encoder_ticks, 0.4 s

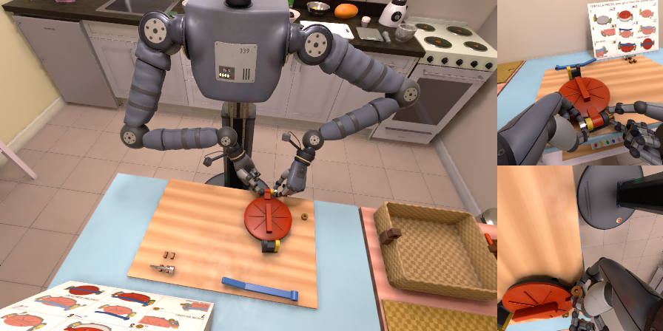R joints 31 22 -90 119 10 -65 -119, 325 99 43, 67 68 -30, -39 -2 -92, 8, tips 15 30 124, 15 62 125, 6 44 67, -10 41 60, -21 40 54. L joints 27 73 -87 133 -16 -39 119, 326 172 47, 3 -50 -87, -100 -5 0, 6, tips 15 -32 124, 16 -61 124, 6 -44 64, -9 -41 57, -21 -40 52. Torso joints 816. Camera 811 55 770, -64 1 -77, -5 100 5
2406,2297,1023,3397,2162,1312,698,8,15,30,124,15,62,125,6,44,67,-10,41,60,-21,40,54,2360,2879,1063,3563,1863,1602,3406,6,15,-32,124,16,-61,124,6,-44,64,-9,-41,57,-21,-40,52,816

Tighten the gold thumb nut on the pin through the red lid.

2466,2287,1094,3363,2476,1293,655,0,16,39,122,17,52,122,6,44,63,-10,42,57,-21,41,51,2230,2859,1094,3538,1515,1543,3557,0,17,-49,118,19,-45,119,6,-45,62,-10,-42,56,-21,-41,51,815
